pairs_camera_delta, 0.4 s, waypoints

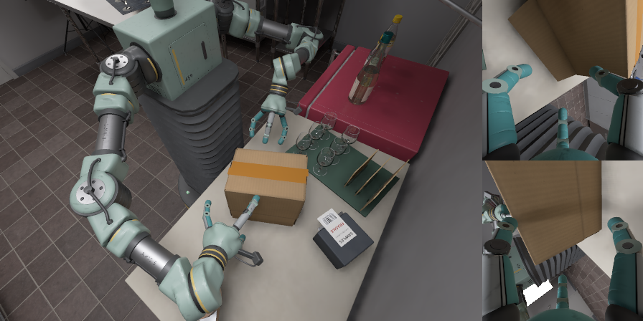R -17 151 609, 26 -37 89, -68 59 44, 142, tips 0 -82 147, 71 41 147, -71 41 147. L 89 -80 778, -23 95 22, -15 19 -97, 102, tips 0 55 147, 53 -31 147, -53 -30 147. Base. Camera 754, -6 -55 -83

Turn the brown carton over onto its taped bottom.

R: position x=+12 y=+1 z=-10 rotation rx=-0.6 ry=+3.0 rz=-7.3 thumb thumb_x=+0 thumb_y=+0 thumb_z=+0 index index_x=-1 index_y=-1 index_z=+0 middle middle_x=+1 middle_y=-1 middle_z=+0 | L: position x=+4 y=+10 z=+7 rotation rx=+2.8 ry=-1.4 rz=-0.6 grip=-1 thumb thumb_x=+0 thumb_y=+4 thumb_z=+0 index index_x=-2 index_y=+1 index_z=+0 middle middle_x=+2 middle_y=+1 middle_z=+0 | base forward=+0 left=+0 turn_left=+0.0
